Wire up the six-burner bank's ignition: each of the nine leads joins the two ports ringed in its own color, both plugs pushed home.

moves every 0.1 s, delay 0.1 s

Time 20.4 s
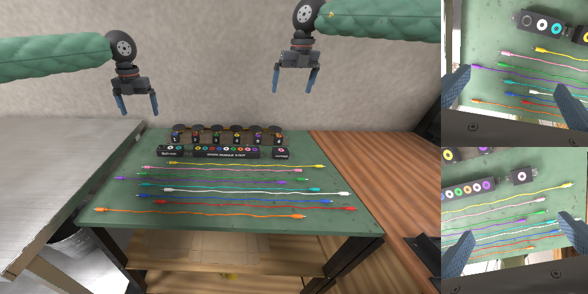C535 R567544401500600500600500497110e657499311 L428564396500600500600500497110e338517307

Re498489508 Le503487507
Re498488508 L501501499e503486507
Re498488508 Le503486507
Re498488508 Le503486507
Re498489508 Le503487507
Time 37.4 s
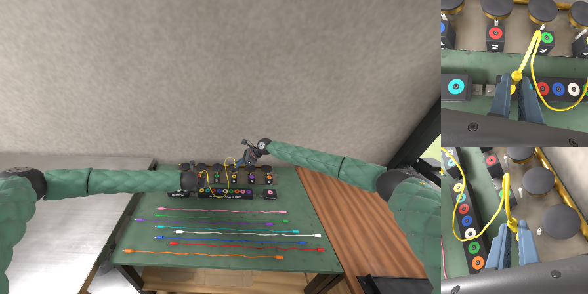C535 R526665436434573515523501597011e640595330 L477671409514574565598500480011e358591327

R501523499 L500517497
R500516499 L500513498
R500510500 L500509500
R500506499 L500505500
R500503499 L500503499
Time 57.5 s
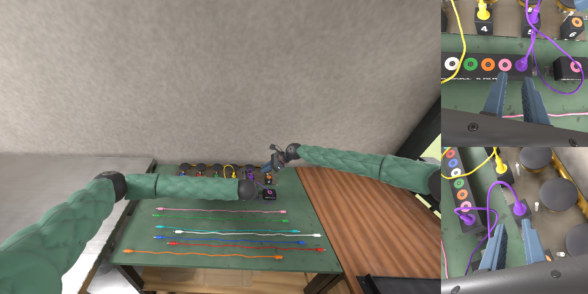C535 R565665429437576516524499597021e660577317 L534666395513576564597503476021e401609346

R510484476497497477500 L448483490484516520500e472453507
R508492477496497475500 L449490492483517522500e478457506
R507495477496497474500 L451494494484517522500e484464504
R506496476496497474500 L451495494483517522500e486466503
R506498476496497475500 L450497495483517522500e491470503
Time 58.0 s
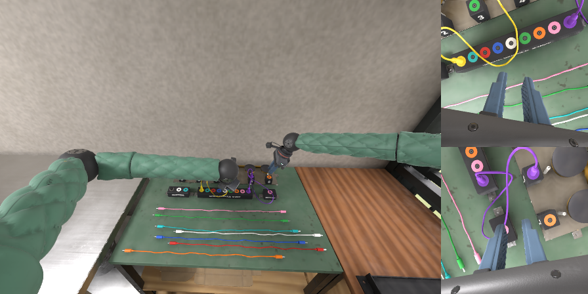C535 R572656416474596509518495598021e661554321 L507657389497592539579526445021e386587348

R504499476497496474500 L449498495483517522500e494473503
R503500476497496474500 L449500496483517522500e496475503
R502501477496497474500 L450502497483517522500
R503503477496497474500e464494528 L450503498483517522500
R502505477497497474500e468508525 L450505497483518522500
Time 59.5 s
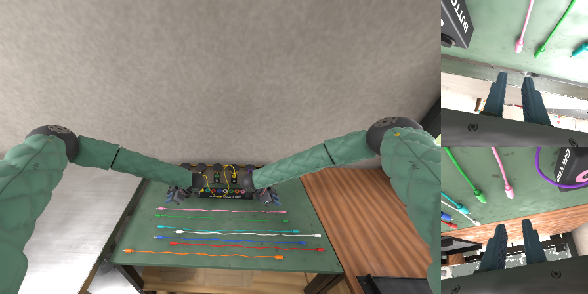C535 R578680382574567500500500600021e627560346 L434680386426567505493500400021e379569348

R501517499 L500516500
R501510499 L501510498
R500506499 L500506499
L500503499
hold
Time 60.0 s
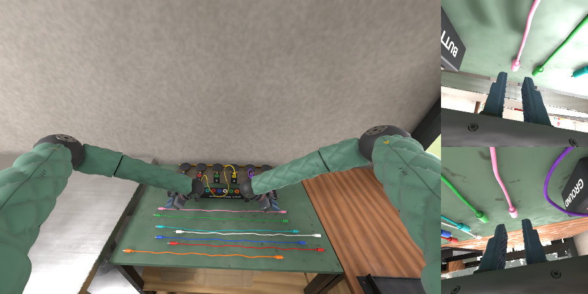C535 R578688382574567500500500600021e624566347 L433688385426567505493500400021e380574347

R500501499
hold
hold
hold
hold
R501500499 L502500499
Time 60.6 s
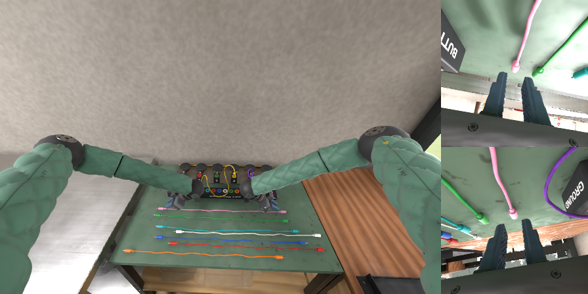C535 R578688382574567500500500600021e624566347 L433688386426567505493500400021e380574347

hold
R501501499
hold
hold
R503501498 L497501499
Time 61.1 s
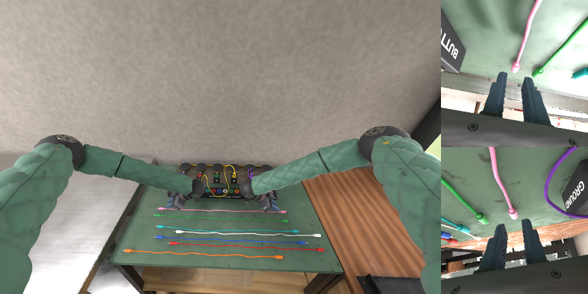C535 R579688382574567500500500600021e624566347 L433688386426567505493500400021e380574347

R506501498 L493501500500499500500
R512504498500501500500 L487504500500498500500
R517507498500502500500e509511494 L482507499500496500500
R518512497500502500500e514519490 L482511499
R516515498e509521492 L484515499500498500500
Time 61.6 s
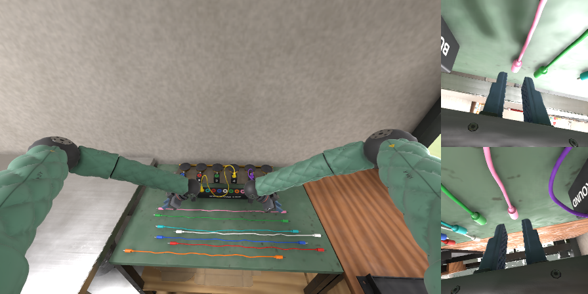C535 R584691381574567498502500600021e628568345 L427691386426567502497500400021e377575346

R512514499501501500500e503514496 L489514499
R506511500e496508501 L494511499
R502507499e495505502 L498506500
L499504499
R500501499
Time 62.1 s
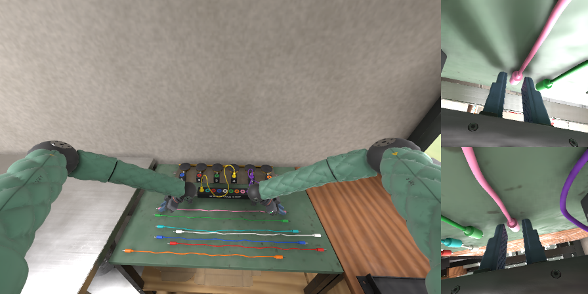C535 R589696381574567498503500600021e632574342 L423696386426567501498500400021e376578344

hold
hold
R501501499500500500479 L500500499500500500479
hold
hold
R500500498
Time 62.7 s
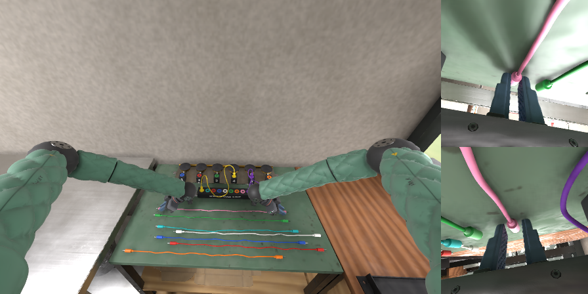C535 R589697381574567498503500600021e632574342 L422697386426567501498500400011e376578344

hold
R500500499
R500499499 L500499499
R499495497 L501495497
R498489494 L502489494
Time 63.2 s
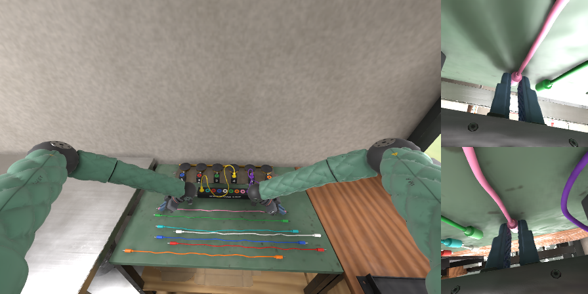C535 R589696381574567498503500600011e632574342 L422696386426567501498500400011e376578344

R496480487 L506480487
R493473479500500501500 L513473478501499500500e499487502
R489472472502502504500 L525472469503496497500e498489501
R487476467503504508500 L538475465506494493500e499497500
R489481470506505515500 L548480468510489487500e499503499
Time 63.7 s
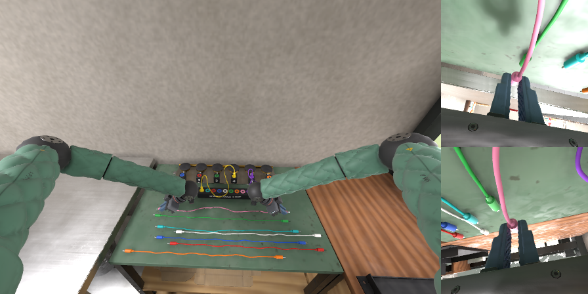C535 R585685373572569498504498600011e638567339 L429685377427569501500503400011e373573343

R491486477508507520500 L555485474513485482500e499508498
R494489484508509523500 L558489481515484480500e500512498
R495491490509509524500 L558491486516484479500e503514499
R496492494510509524500 L559493491517483478500e506516500
R496492496510509524500 L561493494517482478500e510518502
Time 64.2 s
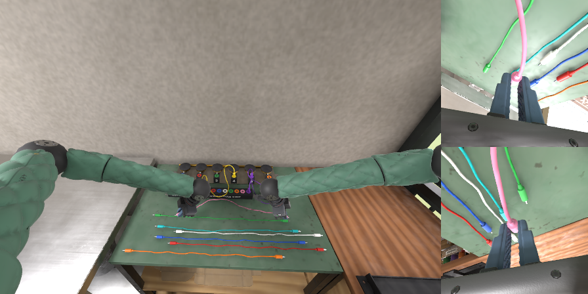C535 R580676362543590502520489597011e659564323 L457676365452587506529522407011e371577342

R496493499510508524500 L560493497517483478500e512521502
R496493502510509525500 L560494499517483478500e514522503
R496493506510509524500 L559494503517483478500e518523504
R496493509510509524500 L560494507518483478500e523526505
R496492513510508525500 L558494512518483478500e524528504
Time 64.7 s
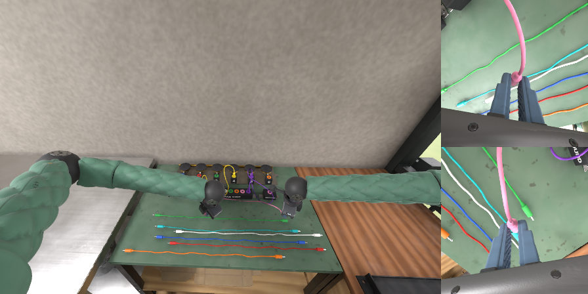C535 R578672363500599516542485589011e678565299 L491672364485596525568529432011e377588344

R496492519510508525500 L556493517517484478500e526529503
R496492527510509524500 L554493525517484478500e528530502
R496493534510509524500 L551493534518483478500e531530502
R497492543509508521500 L544493544516485481500e531524503
R498493550508506517500 L536493551513489485500e530516505
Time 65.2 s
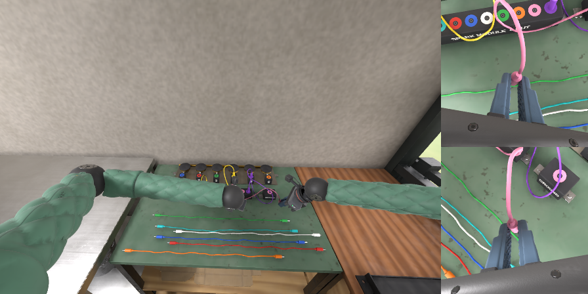C535 R575667376461585536561494579011e686569284 L521667377509584554593512466011e391604346

R498495556505504511500 L528494557509493490500e528506508
R499498557503502505500 L520499558505496495500e526499510
R499510545 L510510546e520501506
R499523529 L503523531501500499500e515506502
R499528512 L499528514e510511498
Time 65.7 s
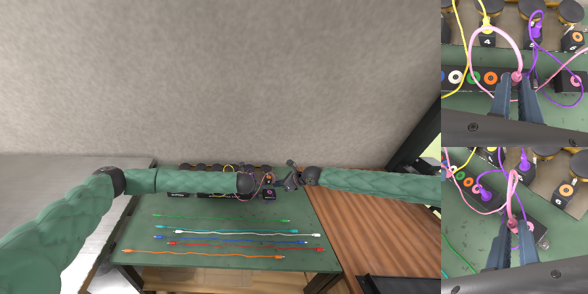C535 R575667403449574545567500575011e679571294 L535667404514574566598500479011e404608348

R499527501500501500500 L499527503e509512497
R499521497 L499521499
R499514498 L498514499
R498509498 L499509499
R498505499 L499505500
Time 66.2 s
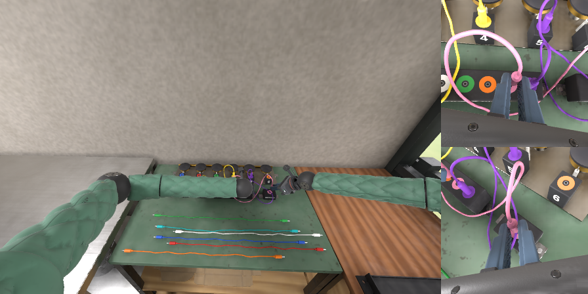C535 R575679407450573545567500574011e676576299 L535679408514574566598500479011e406613346

R498502499
L498501500
hold
hold
R498500498
hold
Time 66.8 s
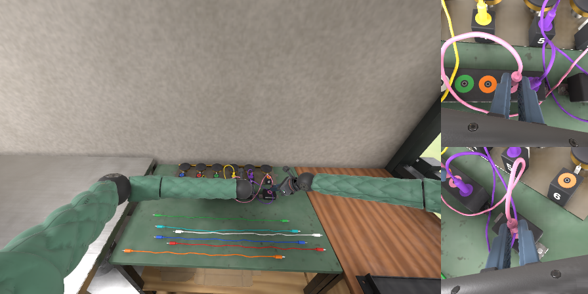C535 R575680407450574545567500574011e675577299 L535680408514574566598500479011e406614346

hold
hold
L498500499
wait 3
R500503500
R500505501
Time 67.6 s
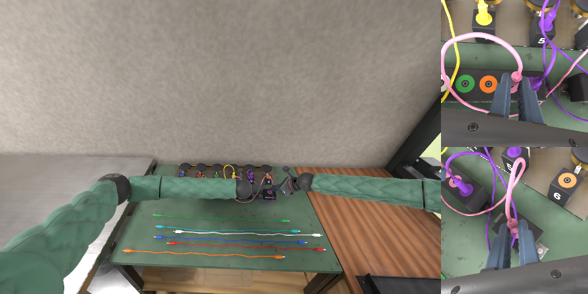C535 R575680407450574545567500574011e675577299 L535680408514574566598500479011e406614346

R493503497
R486501493
R482500492
R485500493
R500500499e496494508
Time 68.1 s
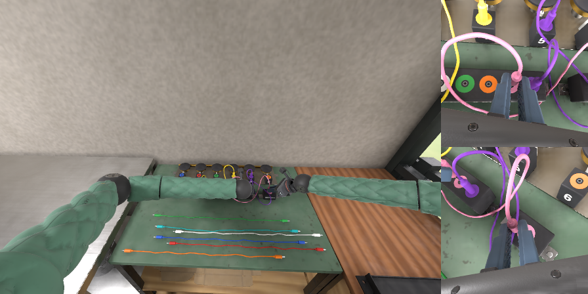C535 R570682406450574545567500574011e674579300 L535680408514574566598500479011e406614346

R515500504
R513499503
hold
hold
hold
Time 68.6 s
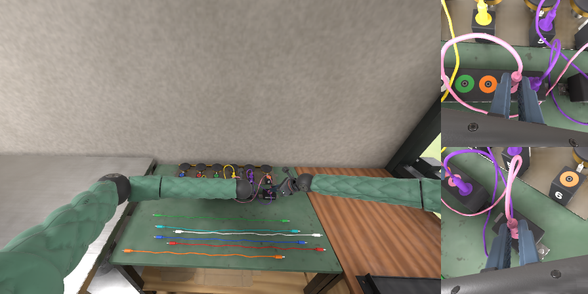C535 R575682407450574545567500574011e675577300 L535680408514574566598500479011e406614346

R497500499 L497502499
R497501499 L497503499
R497502498 L498504499
R498503498 L499505499
R499504498 L500507498
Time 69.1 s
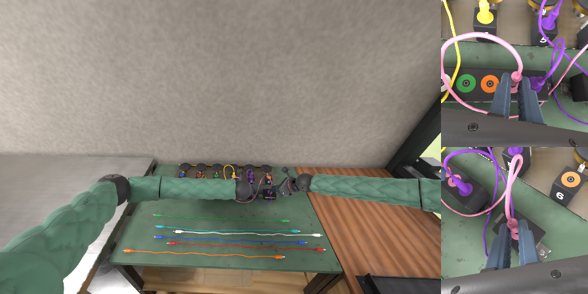C535 R574682407450574545567500574011e675577300 L534681409514574566598500479011e406614345

R499505498 L500507498
R498505498
L498503499
hold
hold
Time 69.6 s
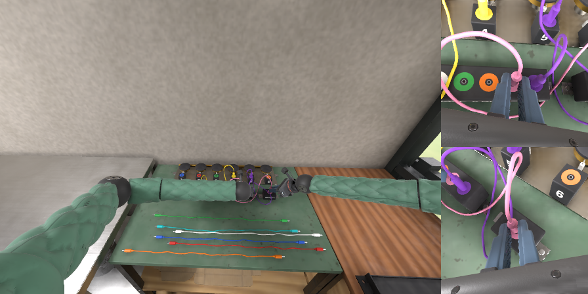C535 R575683408450573546567500574011e674578301 L535683409514573567598500479011e406616345

R498507498 L499507499e506499503
R498511498 L499511499
R497513498 L499513499
R497514498 L498515499
R497515498 L498515499
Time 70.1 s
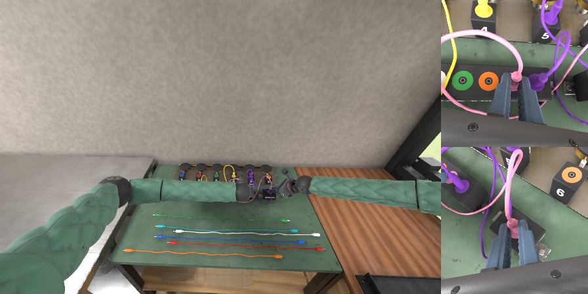C535 R575685408449573546567500574011e674579302 L535685410514572567598500479011e407616346

R497510498 L498510499
R498503498 L498504499
R498497498 L498498499
R498496498 L498497499
hold
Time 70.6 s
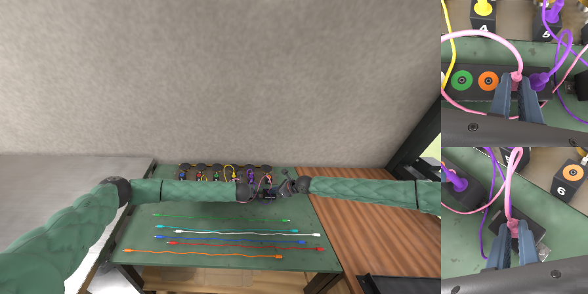C535 R575685408449573545567500574011e674579302 L535685409515573566598500479011e407616345

R498498498 L498499499
R498500498 L498501499
R498500498501500500500
hold
hold
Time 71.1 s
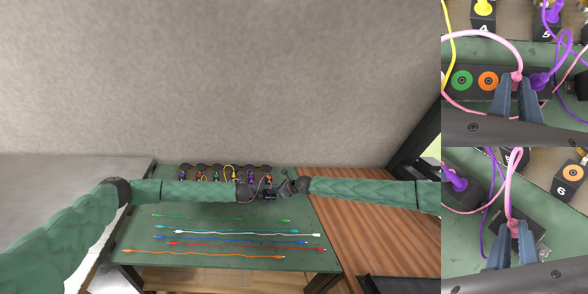C535 R575685407450574545567500574011e674579301 L535685409515573566598500479011e406617344

R498500498500500500510 L498501499500500501510
hold
L499501499
Le506497503
R500498496 L499497496
R503493493 L498492492
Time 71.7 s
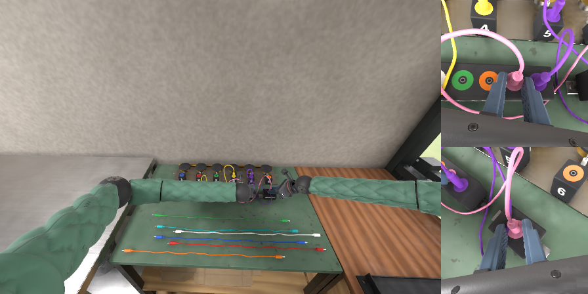C535 R575685407450573545567500574021e674579301 L534686408514574566598501479021e407616345

R508483488 L495483485
R514470482e514481484 L492471477e489488503
R517461476500499498500e517475479 L485462470498501501500e482480504
R516458472498498494500e516474478 L475458467496504505500e475473504
R512465471495496488500 L466463469492508510500e472465505
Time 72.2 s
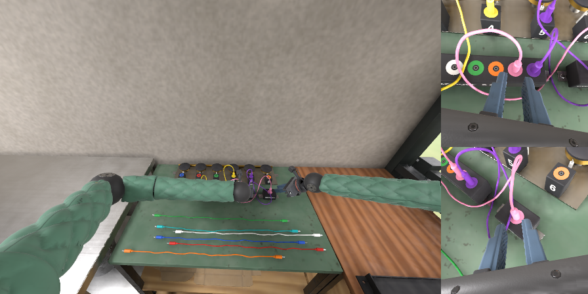C535 R580676401450574545567500574021e681571291 L532676400514574566598501479021e400611345

R507475474492493482500 L459474473487513516500e474458507
R504484477490491477500 L456485477484516521500e478455508
R502492479489491476500 L456493480483517522500e484459507
R501497479490491476500 L457496482483517522500e489464506
R500499479490491475500 L457498482483518522500e492467505
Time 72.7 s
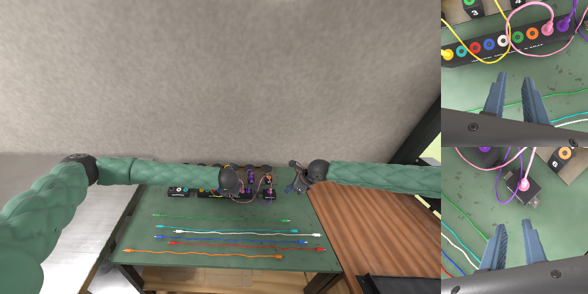C535 R586660387474592529555490583021e684560290 L510661386502589545586521453021e385590348

R500500479490491475500 L458499482483517522500
R499501479490491476500 L456501483483517522500
R498503480490492475500 L456503484482517522500
R497505481490492475500e466490546 L457504485483517522500e503491503
R497505481490491475500e462490547 L456505485483517523500e506484506
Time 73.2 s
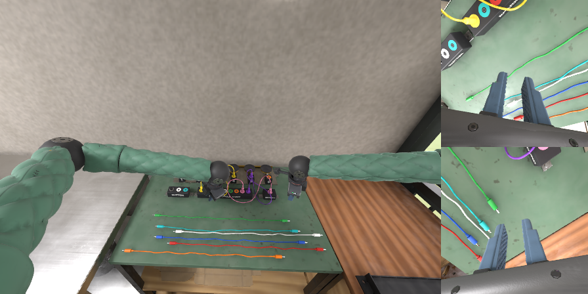C535 R587660377510599512536485592021e674553306 L489660377478595521557530424021e380576348

R497506481490491475500 L456507485483517522500e509479508
R497507481490491475500 L457507486483517522500e509484507
R496508482490491475500 L458508486483517522500e516480510
R495512481490492476500 L455511485484517522500e517475511
R495517478491493479500 L449516484485515520500e508487505
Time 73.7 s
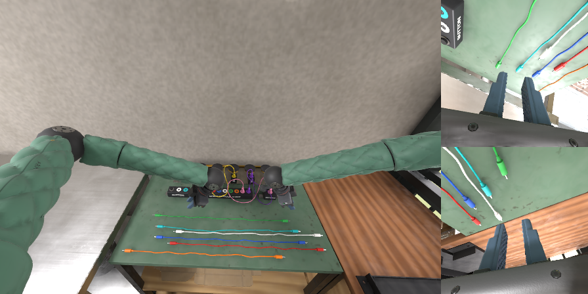C535 R586664366556583500512492599021e654550328 L464664368441581505514516402021e384567351

R495524477494495484500 L449524483489511515500e495500498
R495531480497497492500 L456531485495505507500
R497534485 L468535489
R499535491 L481535493
R499528497 L494528498
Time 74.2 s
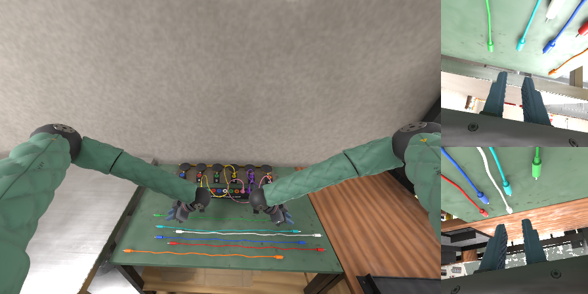C535 R585678356574567498503500600021e639561339 L441678361426567504496500400021e381567349

R500521499 L499521499e502519498
R500514500 L500513500
R500508498 L499509499
R500504498 L500504499
hold
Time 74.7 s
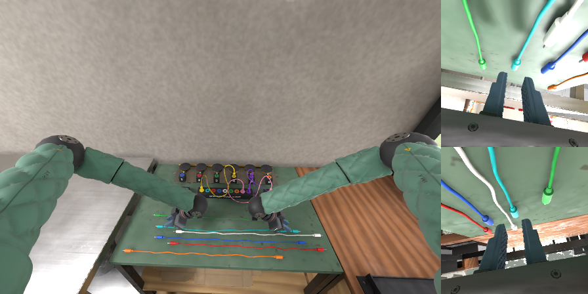C535 R584688355574567498503500600021e636568340 L439688361426567504496500400021e380575348

hold
hold
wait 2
L500501499
L501501499
hold
